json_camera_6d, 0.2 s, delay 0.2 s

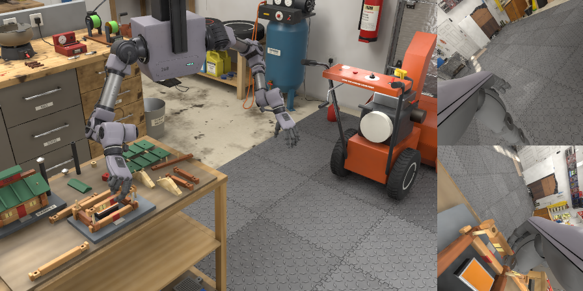R -356 175 1518, -33 93 14, 75 35 -56, 12, tips 15 35 124, 22 62 125, 5 62 125, -12 43 56, -28 40 51. L 318 -25 2169, 1 87 49, -51 -42 75, 96, tips 15 12 123, 26 -105 124, 5 -106 125, -16 -106 122, -40 -102 103. Base. Camera 1755, -1 -87 -49
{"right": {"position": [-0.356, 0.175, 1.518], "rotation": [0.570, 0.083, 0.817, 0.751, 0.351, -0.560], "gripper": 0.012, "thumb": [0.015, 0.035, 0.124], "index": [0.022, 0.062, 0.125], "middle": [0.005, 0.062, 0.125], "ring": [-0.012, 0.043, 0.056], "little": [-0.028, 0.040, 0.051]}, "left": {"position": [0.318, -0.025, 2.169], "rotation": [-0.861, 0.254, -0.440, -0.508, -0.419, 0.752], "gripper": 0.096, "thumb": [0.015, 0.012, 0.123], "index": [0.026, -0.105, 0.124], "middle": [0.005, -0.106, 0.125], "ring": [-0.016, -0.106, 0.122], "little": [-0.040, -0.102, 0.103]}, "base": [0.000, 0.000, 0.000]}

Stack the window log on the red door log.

{"right": {"position": [-0.356, 0.180, 1.521], "rotation": [0.571, 0.083, 0.817, 0.750, 0.351, -0.560], "gripper": 0.000, "thumb": [0.021, 0.071, 0.105], "index": [0.020, 0.041, 0.117], "middle": [0.005, 0.043, 0.116], "ring": [-0.012, 0.043, 0.056], "little": [-0.027, 0.040, 0.051]}, "left": {"position": [0.318, -0.025, 2.169], "rotation": [-0.861, 0.254, -0.440, -0.508, -0.419, 0.752], "gripper": 0.096, "thumb": [0.015, 0.012, 0.123], "index": [0.026, -0.105, 0.124], "middle": [0.005, -0.106, 0.125], "ring": [-0.016, -0.106, 0.122], "little": [-0.040, -0.102, 0.103]}, "base": [0.000, 0.000, 0.000]}
